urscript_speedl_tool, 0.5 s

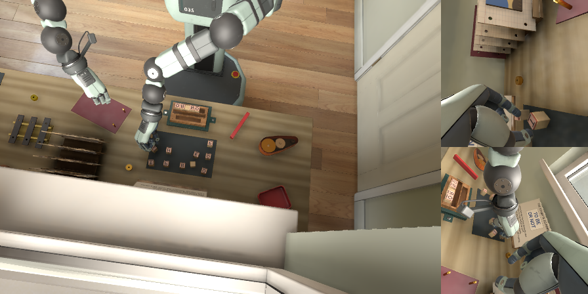R -288 849 407, -1 100 -4, 66 -3 -75, 12, tips 13 22 104, 13 57 105, 5 36 62, -8 34 55. L -151 978 295, 31 90 -32, 68 2 73, 13, tips 12 -22 104, 13 -57 105, 5 -37 62, -9 -34 56. Base. Camera 1026, 8 95 29, 100 -8 0

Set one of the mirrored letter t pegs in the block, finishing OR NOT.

speedl(in_tool([0.000, 0.000, 0.000, 0.00, 0.00, 0.00]), a=5) # right
rq_move(217) # right
set_thumb([0.000, 0.000, 0.000]) # right
set_index([0.000, 0.000, 0.000]) # right
set_middle([0.000, 0.000, 0.000]) # right
set_ring([0.000, 0.000, 0.000]) # right
speedl(in_tool([0.020, 0.002, 0.030, 0.01, 0.00, 0.02]), a=5) # left
rq_move(215) # left
set_thumb([0.000, 0.000, 0.000]) # left
set_index([0.000, 0.000, 0.000]) # left
set_middle([0.000, 0.000, 0.000]) # left
set_ring([0.000, 0.000, 0.000]) # left
set_base([0.000, 0.000, 0.000])
